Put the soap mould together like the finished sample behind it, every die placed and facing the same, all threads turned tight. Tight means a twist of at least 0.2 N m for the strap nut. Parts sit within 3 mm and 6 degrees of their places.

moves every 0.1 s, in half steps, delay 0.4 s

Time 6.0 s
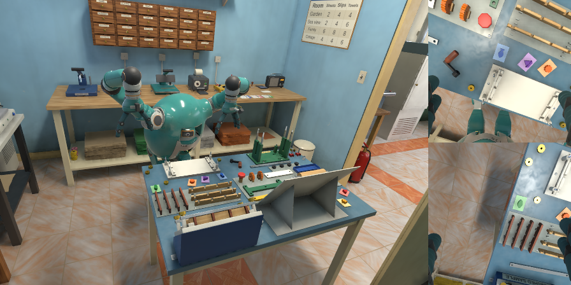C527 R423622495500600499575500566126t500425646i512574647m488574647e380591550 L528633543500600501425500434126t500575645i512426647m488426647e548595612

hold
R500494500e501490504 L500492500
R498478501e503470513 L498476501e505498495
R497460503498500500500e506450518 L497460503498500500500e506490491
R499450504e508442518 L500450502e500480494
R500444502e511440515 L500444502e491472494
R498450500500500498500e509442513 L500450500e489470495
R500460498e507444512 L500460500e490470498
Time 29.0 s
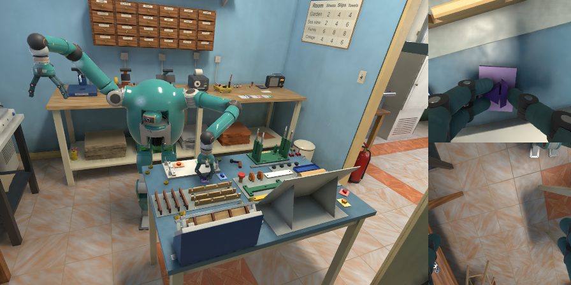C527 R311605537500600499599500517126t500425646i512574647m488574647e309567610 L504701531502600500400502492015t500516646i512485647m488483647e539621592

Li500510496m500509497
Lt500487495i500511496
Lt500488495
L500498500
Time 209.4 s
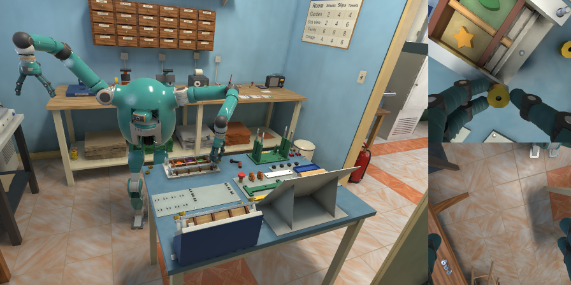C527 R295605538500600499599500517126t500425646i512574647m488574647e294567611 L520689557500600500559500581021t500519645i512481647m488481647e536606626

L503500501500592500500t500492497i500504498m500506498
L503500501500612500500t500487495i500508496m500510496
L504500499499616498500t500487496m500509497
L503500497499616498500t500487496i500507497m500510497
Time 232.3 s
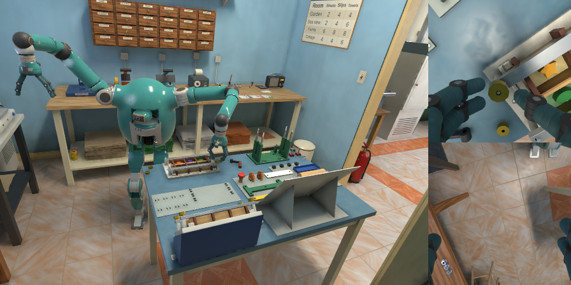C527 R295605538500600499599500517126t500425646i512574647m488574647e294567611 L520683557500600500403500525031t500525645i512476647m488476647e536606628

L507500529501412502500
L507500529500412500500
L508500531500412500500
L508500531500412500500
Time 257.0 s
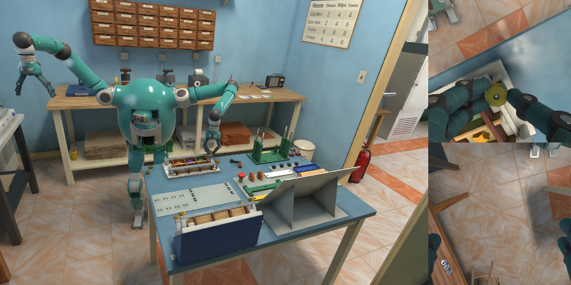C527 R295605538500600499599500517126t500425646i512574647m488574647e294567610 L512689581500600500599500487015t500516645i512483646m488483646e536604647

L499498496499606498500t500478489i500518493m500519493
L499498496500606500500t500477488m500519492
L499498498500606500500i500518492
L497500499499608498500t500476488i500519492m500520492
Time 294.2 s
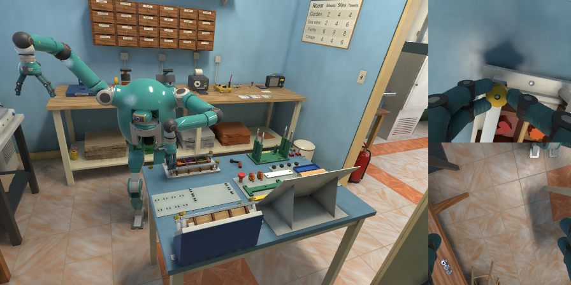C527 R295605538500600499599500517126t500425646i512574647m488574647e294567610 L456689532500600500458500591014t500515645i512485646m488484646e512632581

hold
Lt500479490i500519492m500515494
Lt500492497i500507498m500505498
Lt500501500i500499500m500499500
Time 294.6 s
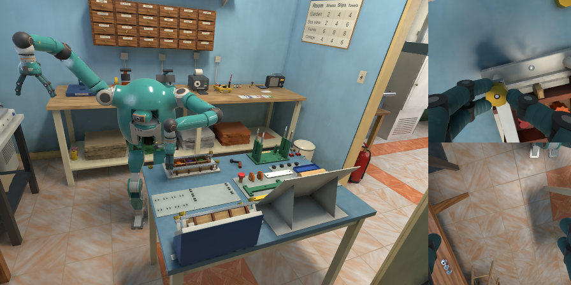C527 R295605538500600499599500517126t500425646i512574647m488574647e294567610 L457689532501600500493500600014t500516645i512484646m488485646e512632581

Lt500502500i500498500m500498500
Lt500502500i500497500m500497500
Lt500503500i500496500m500497500
Lt500504500i500495500m500495500
Lt500504500
Lm500498501
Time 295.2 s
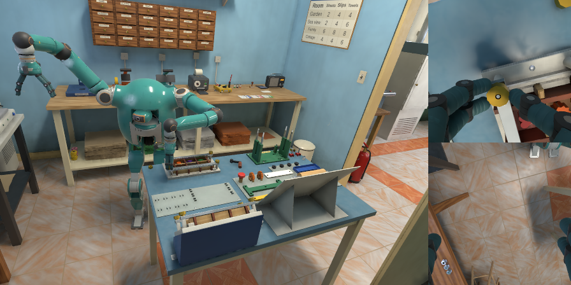C527 R295605538500600499599500517126t500425646i512574647m488574647e294567610 L456689531500600500494500600020t500519645i512482646m488482646e512631581

hold
L500496500
L500482500
L496470499500496500500t500502500i500498500m500498500
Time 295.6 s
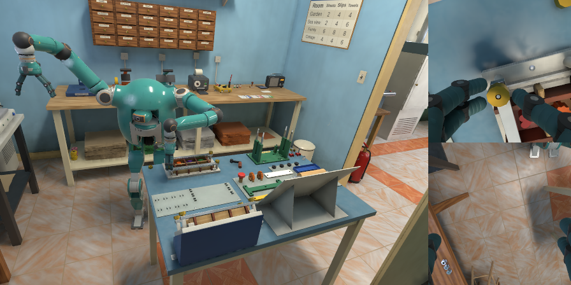C527 R295605538500600499599500517126t500425646i512574647m488574647e294567610 L456689531500600500494500600029t500523645i512478647m488477646e512631581

L468480497501472502500
L434496496501446502500
L412502500500428500500e443500459
L407500510502416499500
L416498534500410500500
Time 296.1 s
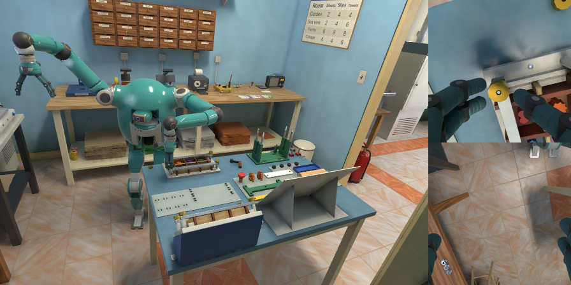C527 R295605538500600499599500517126t500425646i512574647m488574647e294567610 L456686531500600500493500600030t500524645i512477647m488477647e512630581

L431502559501410502500
L445504574501414502500
L459512576500424500500
L474528552500452500500
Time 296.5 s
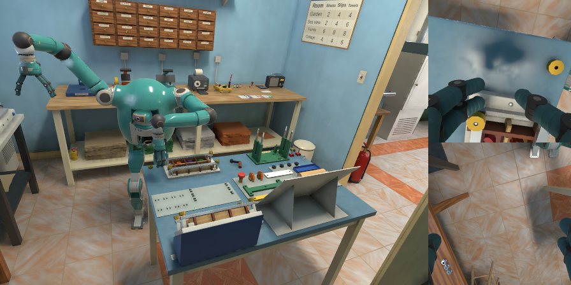C527 R295605538500600499599500517126t500425646i512574647m488574647e294567610 L436685533500600500438500578033t500526645i512476647m488476647e499630572

L490538522501478502500
L497528505
hold
L500500500502500499500
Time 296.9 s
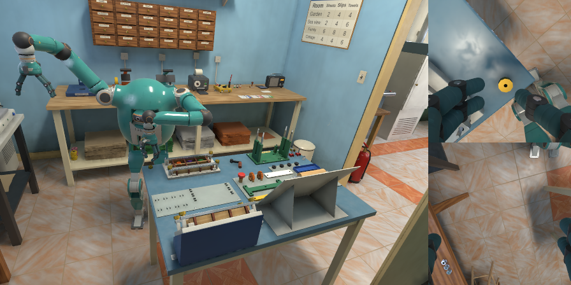C527 R295605538500600499599500517126t500425646i512574647m488574647e294567610 L425687548500600499405501531033t500526645i512476647m488476647e496633570

hold
L500500500
L502504499
L503520501
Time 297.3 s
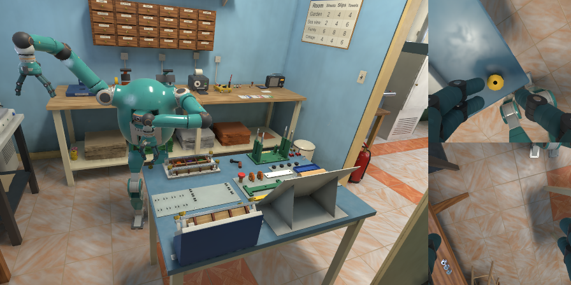C527 R295605538500600499599500517126t500425646i512574647m488574647e294567610 L425692549500600500403500525033t500526645i512476647m488476647e496636571

L505536503
L504542501
L502538499498500501500t500496500i500504500m500505500
L503532501t500495500i500505500m500506500
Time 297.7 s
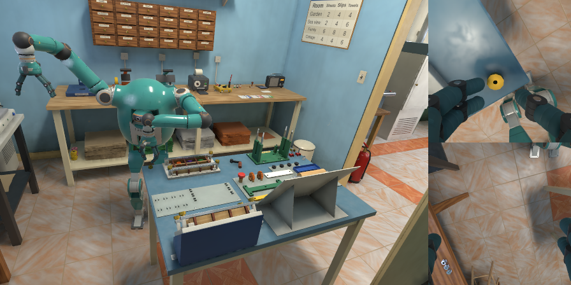C527 R295605538500600499599500517126t500425646i512574647m488574647e294567610 L425692549500600500403500526033t500526645i512476647m488476647e496636571

L501522502t500495500i500505500
L500510500t500495500i500505500m500506500
Lt500495500i500505500m500506500
Lt500495500i500505500m500506500
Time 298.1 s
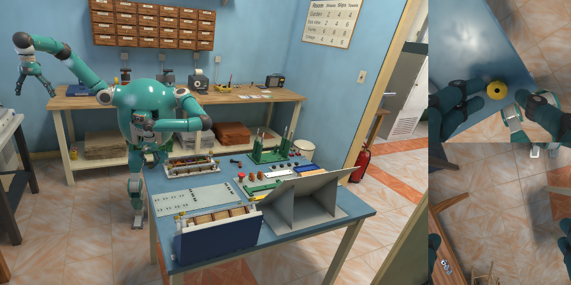C527 R295605538500600499599500517126t500425646i512574647m488574647e294567610 L426701549500600500403500525030t500524645i512477647m488477647e497641572

L500500500t500499500i500505500m500503500
Lt500496498i500503499m500504498
Lt500487495i500508497m500510496
Lt500479491i500513494m500515493
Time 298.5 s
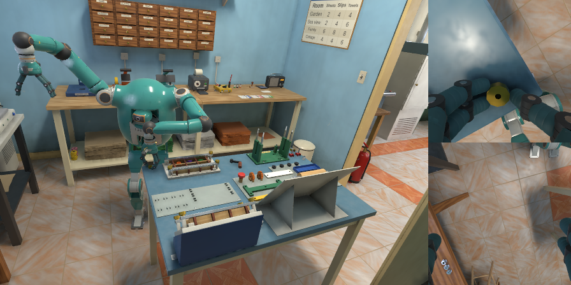C527 R295605538500600499599500517126t500425646i512574647m488574647e294567610 L426703550500600500403500525019t500519646i512482647m488483647e497642572

Lt500478490i500515494m500517493
L500496500i500515494m500518493
L500480500i500515494
L500458500
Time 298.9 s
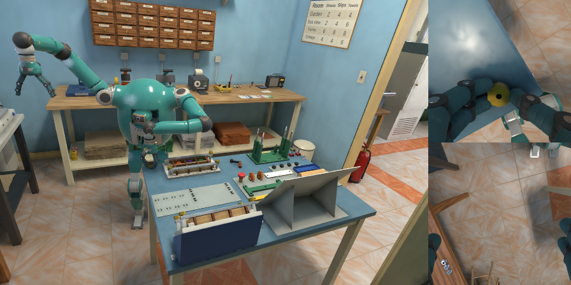C527 R295605538500600499599500517126t500425646i512574647m488574647e294567610 L426703550500600500403500525016t500518645i512484647m488485647e497642572

L500430500
L500410500500494500500
L507412502500470500500
L514432504502444499500e509456503
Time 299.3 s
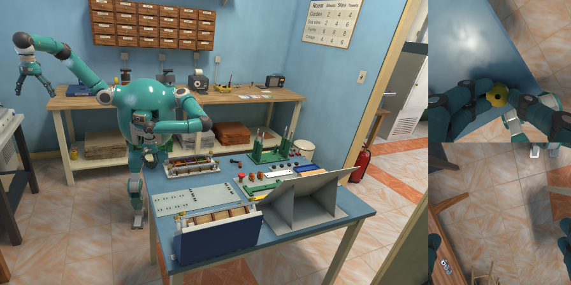C527 R295605538500600499599500517126t500425646i512574647m488574647e294567610 L426701550500600500403500525014t500516645i512485646m488485647e497641572

L518462505502426499500
L520488504502418499500
L519502507502416499500
L518500505500414500500
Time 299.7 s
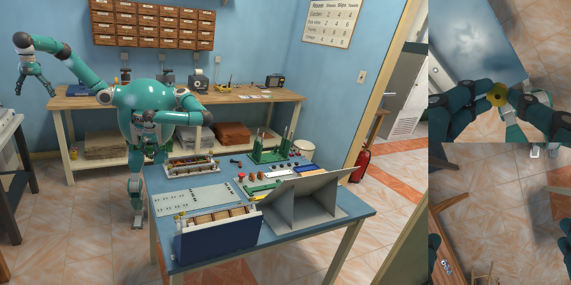C527 R295605538500600499599500517126t500425646i512574647m488574647e294567610 L426684550500600499401500516014t500516645i512485646m488485647e498632571

L520500504500414500500
L521500506500414500500
L521500506500414500500
L520500504500416500500
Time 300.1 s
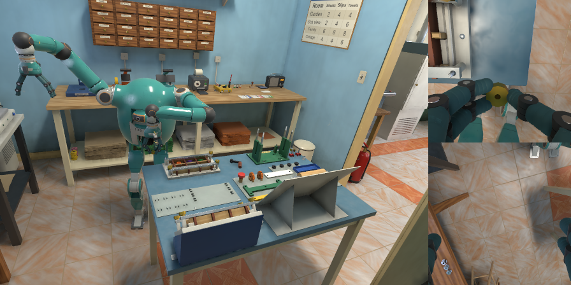C527 R295605538500600499599500517126t500425646i512574647m488574647e294567611 L431679551500600500413500450014t500516645i512485646m488485647e502628574

L520500504502416499500e518490511
L519500507502414499500
L519498507500414500500
L518498505500414500500
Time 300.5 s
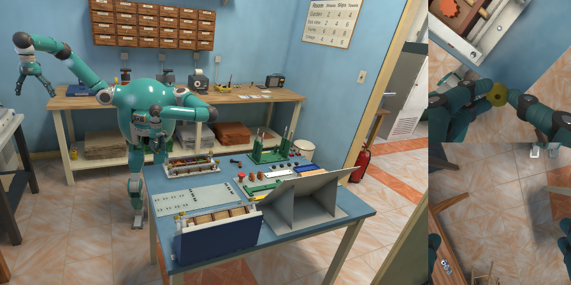C527 R295605538500600499599500517126t500425646i512574647m488574647e294567611 L435679552500600500454500411014t500516645i512485646m488485647e505628576

L520500504500414500500
L521502506500414500500
L521500506500414500500
L518500505500416500500
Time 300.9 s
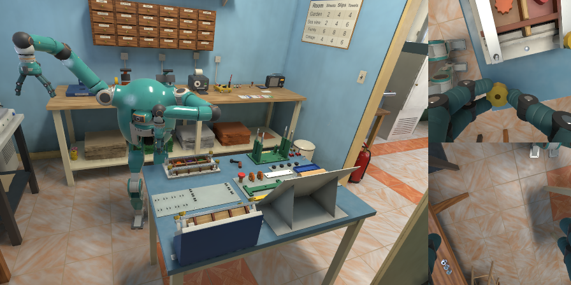C527 R295605538500600499599500517126t500425646i512574647m488574647e294567610 L439679553501600500517500401014t500516645i512485646m488485647e509627578

L518500505500416500500
L518504505500420500500e515492514
L514520504500446500500
L507532502500474500500
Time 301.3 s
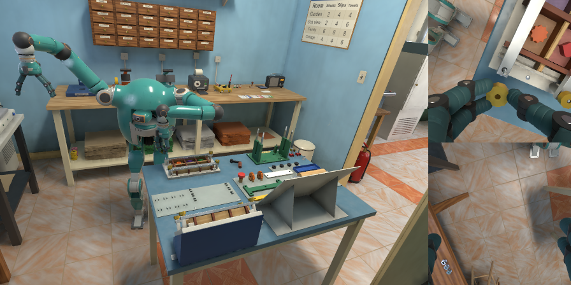C527 R295605538500600499599500517126t500425646i512574647m488574647e294567610 L444679555501600500574500433014t500516645i512485646m488485647e513626581

L503524501500490500500
hold
hold
L497504499500484500500
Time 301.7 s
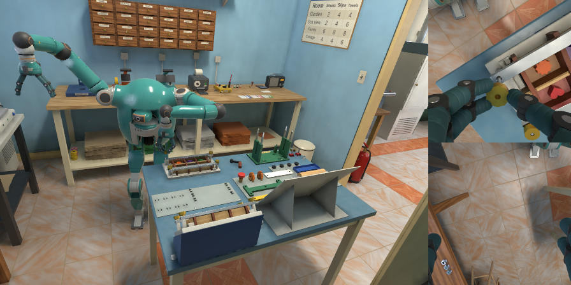C527 R295605538500600499599500517126t500425646i512574647m488574647e294567610 L447681556501600500598499481014t500516645i512485646m488485647e516626584

L497508497500470500500
L497508499501478502500
L498506501
L500508500500498500500
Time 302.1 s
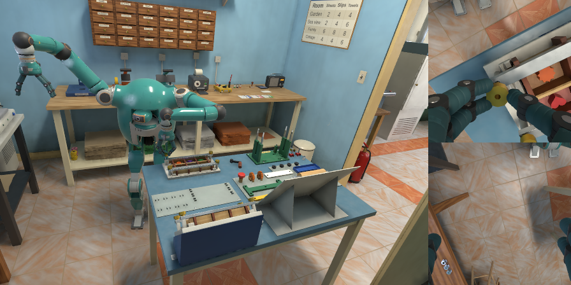C527 R295605538500600499599500517126t500425646i512574647m488574647e294567610 L448684556501600500599499485014t500516645i512485646m488485647e516628585

L500508500
hold
hold
L500500500
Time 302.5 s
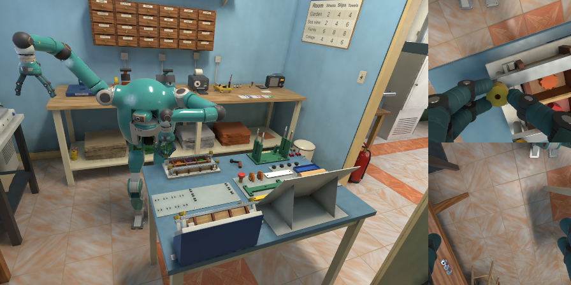C527 R295605538500600499599500517126t500425646i512574647m488574647e294567610 L447686556500600500600500500014t500516645i512485646m488485647e516629584

hold
Lt500481492
L500506500
L500510500t500483493i500514495m500517493
L500510500i500513495m500516494
L500508500500508500500t500483493
L500504500500550500500m500515494
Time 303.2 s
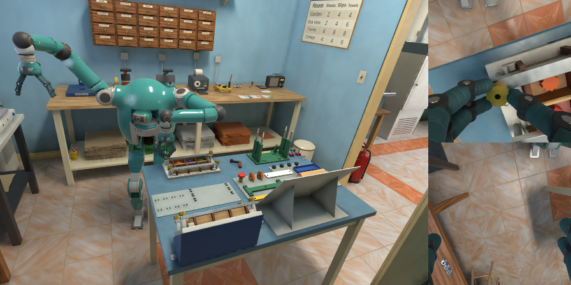C527 R295605538500600499599500517126t500425646i512574647m488574647e294567610 L447687556500600500600500500014t500516645i512485646m488485647e516630584

L501504497500592500500
L501504497499612498500e500494500
L499504498499616498500
L499504498499616498500
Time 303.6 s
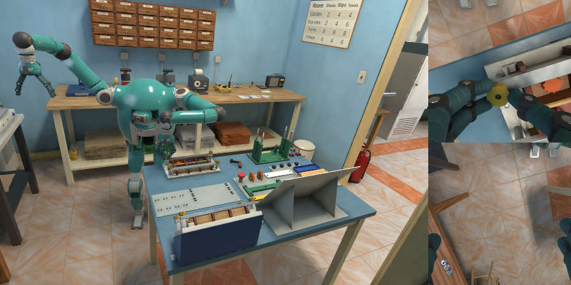C527 R295605538500600499599500517126t500425646i512574647m488574647e294567610 L447689556500600500600500498014t500517645i512485646m488486647e516630584

L499504498500616500500
L499504498500616500500
L499504498498616501500
L499504498497618499500e499494498
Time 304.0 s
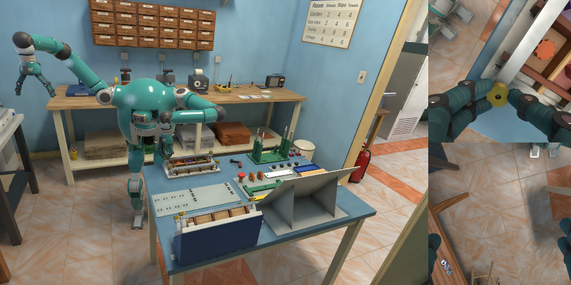C527 R295605538500600499599500517126t500425646i512574647m488574647e294567611 L447689555501600500570499429014t500516645i512485646m488486647e515629584

L497502499499618498500
L497502499499616498500
L497504499498616501500
L497504499498616501500
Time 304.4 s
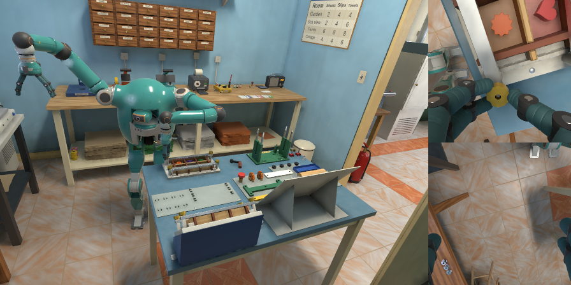C527 R295605538500600499599500517126t500425646i512574647m488574647e294567610 L447689555500600500491500400014t500516645i512485646m488486647e516630584

L498502501500616500500
L498504501500618500500e500494500
L498504501500618500500
L498502501498616501500
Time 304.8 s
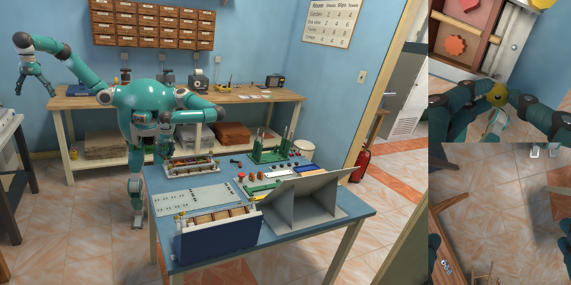C527 R295605539500600499599500517126t500425646i512574647m488574647e294567610 L446689555500600500412500453014t500516645i512485646m488485647e515629584

L498504501498616501500
L500504500500618500500
L500502500500618500500
L500504500500616500500e500494500
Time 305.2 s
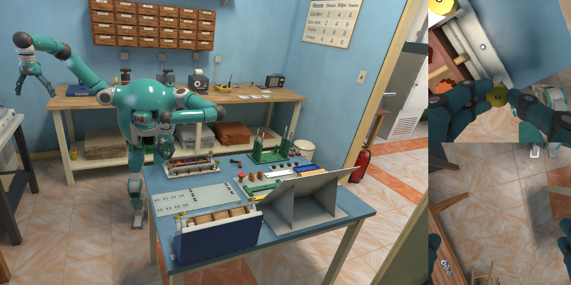C527 R295605538500600499599500517126t500425646i512574647m488574647e294567610 L446689556500600500407500537014t500516645i512485646m488485647e515628584

L500504500500616500500
L500502500500618500500
L500504500500618500500t500488495i500509497m500511496
L500504500498616501500t500496499i500503499m500504499
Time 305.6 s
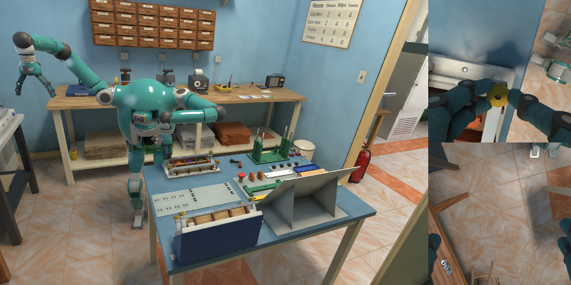C527 R295605538500600499599500517126t500425646i512574647m488574647e294567610 L447689556500600500469499595014t500516645i512485646m488485647e516628584

L500504500498608501500t500501500i500499500m500499500
L500504500500568500500t500502500i500498500m500498500e500494500
L500502500502518499500t500503500i500497500m500496500
L500498500500456500500t500503500i500496500m500496500
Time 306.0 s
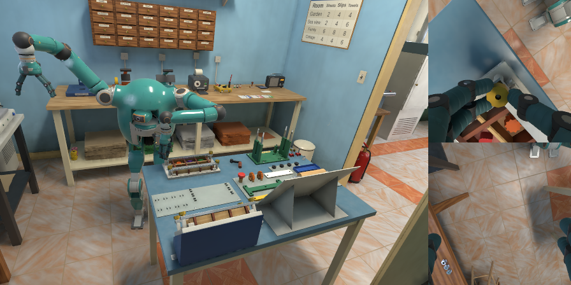C527 R295605538500600499599500517126t500425646i512574647m488574647e294567610 L447689556500600501544499590014t500516645i512485646m488485647e516628584

L499498503500408500500t500504500i500495500m500494500
L499498503500390500500t500502500m500496500
L498498501500386500500i500498500
L497500499500384500500e497498499
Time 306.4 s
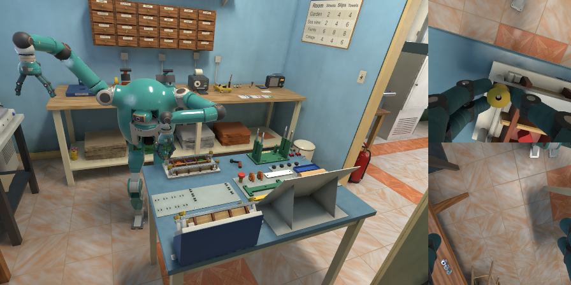C527 R295605538500600499599500517126t500425646i512574647m488574647e294567610 L447689556500600501579500562020t500520646i512483646m488482647e516627584

L497500499501384502500
L497500499501386502500
L497502499503386501500
L499500498502384499500m500501500e497498497
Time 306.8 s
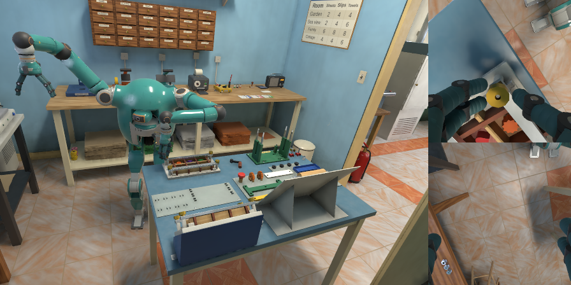C527 R295605538500600499599500517126t500425646i512574647m488574647e294567610 L447689556500600500518500598027t500523646i512479646m488478647e516628584

L499500498500384500500
L499500498500384500500
L499500498500384500500
L501500497500384500500
